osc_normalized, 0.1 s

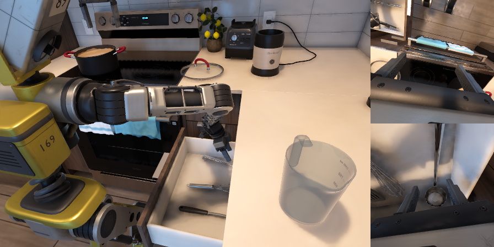R 411 -490 649, 3 -40 -91, 100 7 0, 61. L 404 -4 1235, 0 0 -100, 0 100 0, 110. Camera -374 -545 1382, 78 26 -57, 26 -96 -8

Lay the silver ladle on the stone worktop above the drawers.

[0.003, -0.014, -0.038, 0.000, 0.000, 0.000, -0.20, 0.000, 0.000, 0.000, 0.000, 0.000, 0.000, -1.00]
